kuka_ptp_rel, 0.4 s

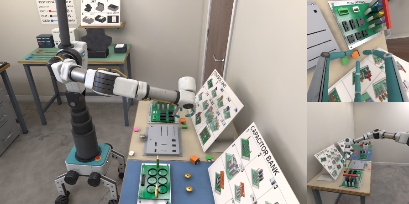R joints 105 39 -122 61 -37 68 142, 685 -156 71, -4 52 -86, 74 59 32, 37, tips 0 -25 198, 22 13 198, -22 13 198. Torso joints 286. Base. Camera 651 -1263 799, -10 86 -51, 99 10 -2

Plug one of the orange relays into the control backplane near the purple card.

PTP_REL {A1 -3.20, A2 0.01, A3 0.76, A4 -3.06, A5 3.88, A6 0.51, A7 2.03}
GRIP(44.1)
